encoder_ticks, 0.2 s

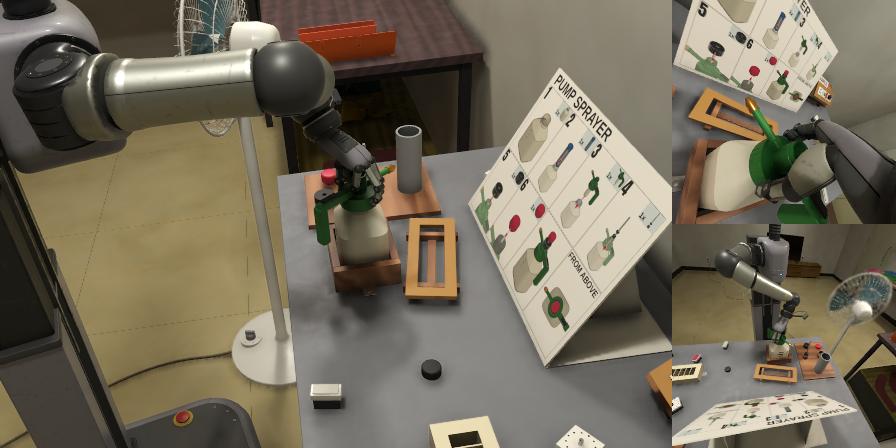R joints 98 31 60 111 -117 -93 142, 462 -112 154, -1 -1 -100, 53 -85 0, 56, tips 12 6 105, 20 74 106, 5 75 105, -9 36 47. Torso joints 847. Base. Camera 131 -1023 796, 24 77 -59, 93 -35 -8
3162,2406,2733,3310,716,994,3659,56,12,6,105,20,74,106,5,75,105,-9,36,47,847,0,0,2048

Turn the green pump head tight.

3156,2403,2731,3304,715,996,3661,41,14,33,101,19,60,105,5,61,103,-9,36,47,847,0,0,2048
